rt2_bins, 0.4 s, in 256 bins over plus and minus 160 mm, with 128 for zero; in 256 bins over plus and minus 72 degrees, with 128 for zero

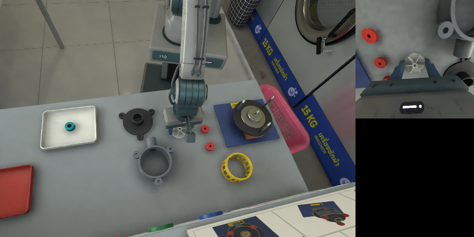R 553 22 832, -1 1 -100, 27 -96 -1, 55. Camera 844 -38 1463, -46 7 -88, -6 99 11

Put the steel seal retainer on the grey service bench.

0 128 128 129 128 128 128 98
